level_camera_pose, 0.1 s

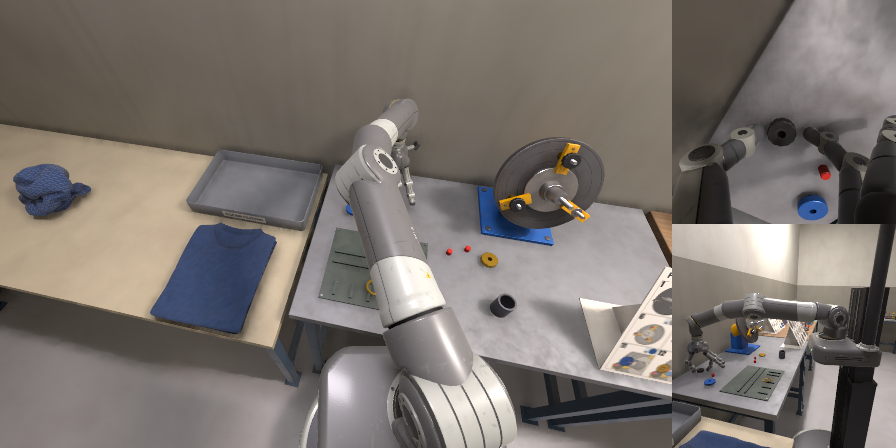R 186 810 779, 0 100 0, 37 0 -93, 52, tips 0 -39 176, 30 125 157, 0 36 178, -30 124 157. Base. Head 0 54. Camera 1694, 0 81 59, 100 0 0
R547703445500600500537500407052t500500500i500500500m500500500r500500500 B500500500 E500500

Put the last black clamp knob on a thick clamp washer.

R547703445500600500537500407050t500502500i500499500m500498500
